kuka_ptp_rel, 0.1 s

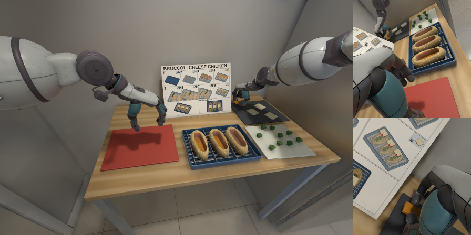R joints -31 141 15 70 -26 17 161, 917 -514 904, 2 0 -100, 100 8 2, 8, tips 25 37 133, 27 76 135, 9 55 79. L joints 133 47 -101 115 103 -49 -9, 639 35 1029, -1 1 -100, -29 96 1, 67, tips 22 -14 153, 30 -101 155, 6 -102 155. Torso joints 405. Base. Camera 233 -13 1369, 78 -11 -62, -14 -99 0

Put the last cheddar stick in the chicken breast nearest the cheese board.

R: PTP_REL {A1 0.09, A2 -2.71, A3 3.59, A4 -0.83, A5 -0.16, A6 4.15, A7 -4.77}
R: GRIP(0.0)
L: PTP_REL {A1 0.01, A2 -0.15, A3 -0.02, A4 -0.08, A5 -0.04, A6 -0.02, A7 0.09}
L: GRIP(67.6)
